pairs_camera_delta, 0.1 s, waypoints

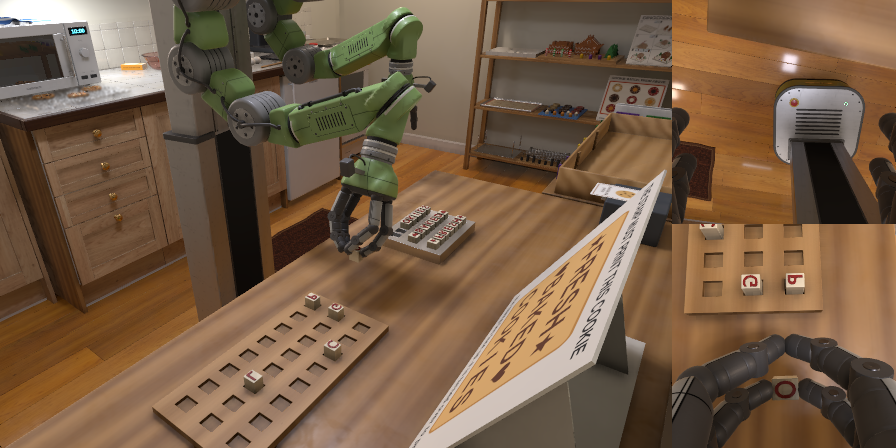R 28 38 806, -27 96 7, -80 -26 54, 0, tips 18 -5 146, 18 8 146, -18 17 147, -18 -16 146. L 164 -244 1253, 2 89 46, -46 41 -78, 126, tips 18 74 147, 18 -74 147, -18 -74 147, -18 74 147. Base. Camera 486, -2 -89 -46

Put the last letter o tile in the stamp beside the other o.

R: position x=+40 y=-30 z=+59 rotation rx=+0.6 ry=+0.0 rz=-0.3 thumb thumb_x=+0 thumb_y=+3 thumb_z=-1 index index_x=+0 index_y=-4 index_z=-2 middle middle_x=+0 middle_y=-5 middle_z=-2 ring ring_x=+0 ring_y=+6 ring_z=-2 | L: position x=+0 y=+0 z=+0 rotation rx=-0.1 ry=+0.0 rz=+0.0 | base forward=+0 left=+0 turn_left=+0.0
